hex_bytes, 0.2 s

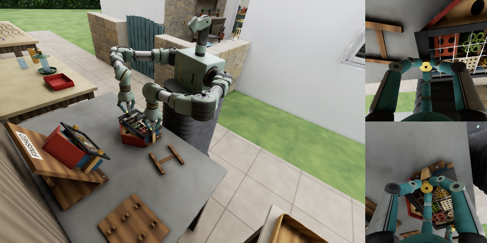R -269 629 827, 0 100 0, 99 0 -10, 24, tips 0 -19 145, 20 4 146, -15 14 146. L -98 628 687, 0 100 0, -96 0 29, 19, tips 0 17 145, 15 -9 145, -16 -8 145. Base. Camera 738, 7 63 77, 99 -11 0

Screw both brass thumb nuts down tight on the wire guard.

800800800800800800C818007C38098368278077D78118078008008008047FC974F89800800800800800800800800800800800800
